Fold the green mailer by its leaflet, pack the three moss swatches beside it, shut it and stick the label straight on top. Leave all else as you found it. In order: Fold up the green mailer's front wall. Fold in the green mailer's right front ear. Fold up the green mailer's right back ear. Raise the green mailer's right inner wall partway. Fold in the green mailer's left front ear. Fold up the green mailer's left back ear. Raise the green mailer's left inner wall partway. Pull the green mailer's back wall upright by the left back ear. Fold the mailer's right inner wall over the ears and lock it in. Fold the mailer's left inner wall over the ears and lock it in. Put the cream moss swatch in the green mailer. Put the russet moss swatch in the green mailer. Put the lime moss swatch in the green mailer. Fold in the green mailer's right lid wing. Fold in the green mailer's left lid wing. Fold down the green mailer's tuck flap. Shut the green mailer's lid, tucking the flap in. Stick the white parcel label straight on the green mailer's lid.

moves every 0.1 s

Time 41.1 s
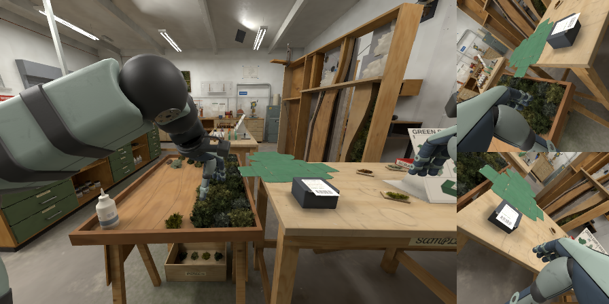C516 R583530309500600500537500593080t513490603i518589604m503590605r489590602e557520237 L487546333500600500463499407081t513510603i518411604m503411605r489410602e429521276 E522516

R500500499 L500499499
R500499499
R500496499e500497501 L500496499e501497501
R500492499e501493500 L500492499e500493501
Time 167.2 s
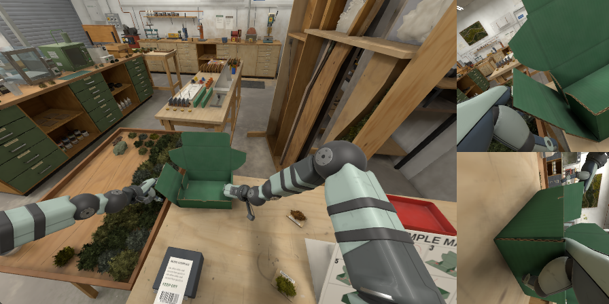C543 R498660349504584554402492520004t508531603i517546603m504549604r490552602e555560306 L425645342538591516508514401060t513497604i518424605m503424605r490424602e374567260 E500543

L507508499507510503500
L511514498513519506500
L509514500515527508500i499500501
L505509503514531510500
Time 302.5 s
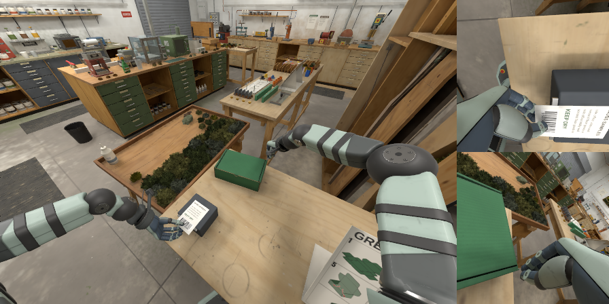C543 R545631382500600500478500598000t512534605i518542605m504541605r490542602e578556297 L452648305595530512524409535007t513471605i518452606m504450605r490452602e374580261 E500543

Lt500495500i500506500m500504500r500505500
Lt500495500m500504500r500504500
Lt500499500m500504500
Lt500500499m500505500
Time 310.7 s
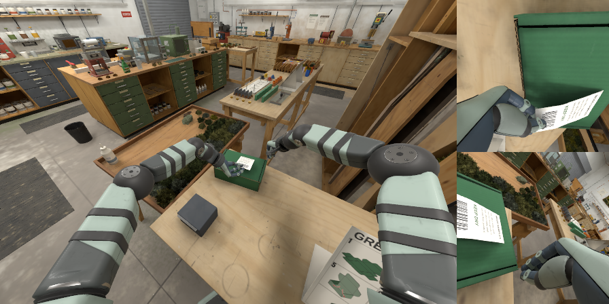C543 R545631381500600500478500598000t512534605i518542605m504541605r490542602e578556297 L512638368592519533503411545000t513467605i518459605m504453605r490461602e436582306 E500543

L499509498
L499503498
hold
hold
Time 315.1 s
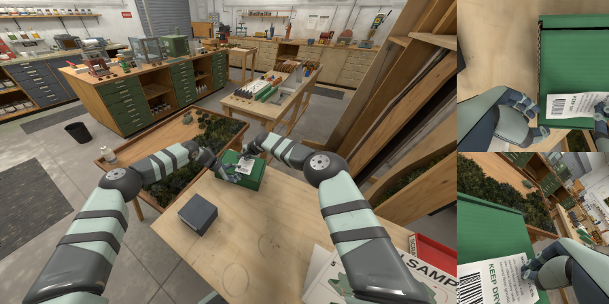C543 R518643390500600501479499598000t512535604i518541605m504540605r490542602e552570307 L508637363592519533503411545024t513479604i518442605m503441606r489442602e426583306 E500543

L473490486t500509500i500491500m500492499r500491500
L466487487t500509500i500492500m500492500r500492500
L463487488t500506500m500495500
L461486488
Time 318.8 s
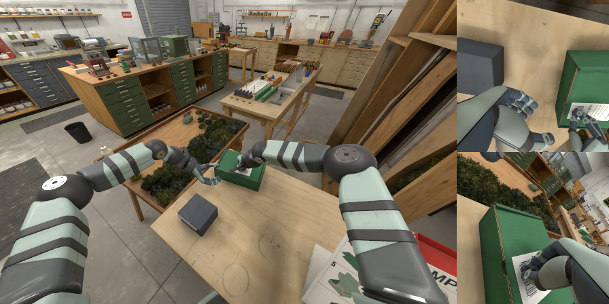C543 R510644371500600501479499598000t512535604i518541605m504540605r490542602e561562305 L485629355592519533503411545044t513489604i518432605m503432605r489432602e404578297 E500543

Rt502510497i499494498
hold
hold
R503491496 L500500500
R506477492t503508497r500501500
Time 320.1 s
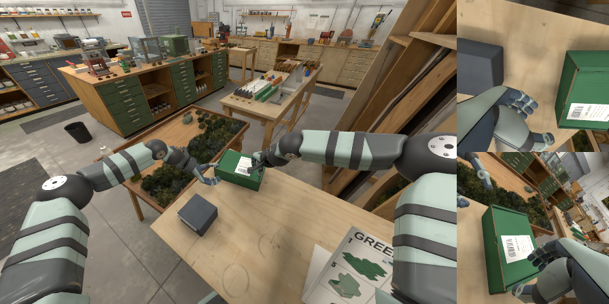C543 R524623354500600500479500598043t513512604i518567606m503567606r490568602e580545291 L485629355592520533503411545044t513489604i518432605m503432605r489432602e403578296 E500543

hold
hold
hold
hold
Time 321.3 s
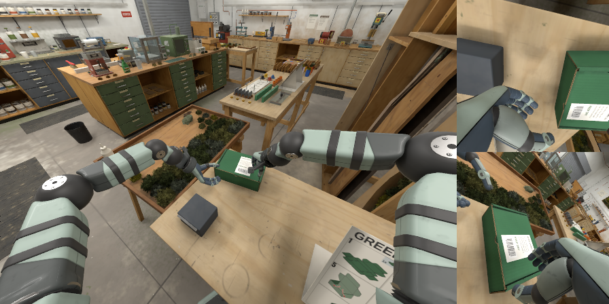C543 R525623353500600500479500598043t512511604i518568605m503568606r490568602e580545291 L485629355592519533503411545044t513489604i518432605m503432605r489432602e403578296 E500543

hold
hold
hold
hold
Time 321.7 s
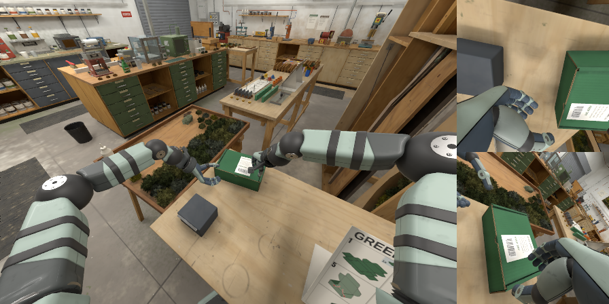C543 R525623353500600500479500598043t512511604i518568605m503568606r490568602e580545291 L485629355592519533503411545044t513489604i518432605m503432605r489432602e403578296 E500543

done
